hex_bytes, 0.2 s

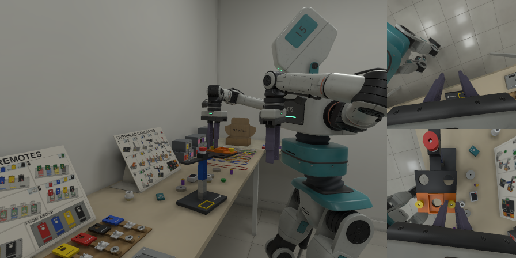R 95 211 1091, -2 100 -4, -72 1 70, 22. L 269 191 759, 1 100 0, -59 0 -81, 45. Base. Camera 429, 0 12 99, 100 0 0

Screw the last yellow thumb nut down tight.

7FD8028057FD7FDD2CFF7800800800800800800A62800800800
